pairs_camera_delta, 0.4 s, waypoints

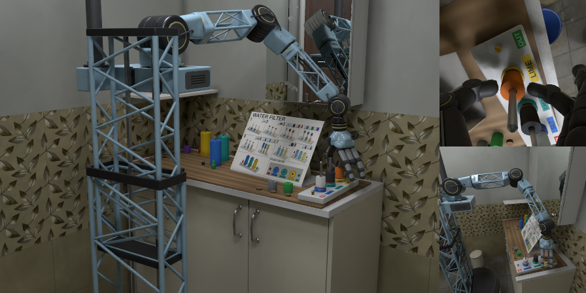R 499 103 2199, 6 97 23, 44 18 -88, 44, tips 0 -34 158, 30 104 172, 0 33 160, -30 112 167. Base. Camera 1493, 0 -98 -20

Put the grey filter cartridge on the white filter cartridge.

position x=-3 y=-12 z=-5 rotation rx=+0.0 ry=+1.5 rz=+0.3 grip=+4 thumb thumb_x=+0 thumb_y=-2 thumb_z=+0 index index_x=+0 index_y=+21 index_z=-14 middle middle_x=+0 middle_y=+2 middle_z=+0 ring ring_x=+0 ring_y=+12 ring_z=-10 | base forward=+0 left=+0 turn_left=+0.0
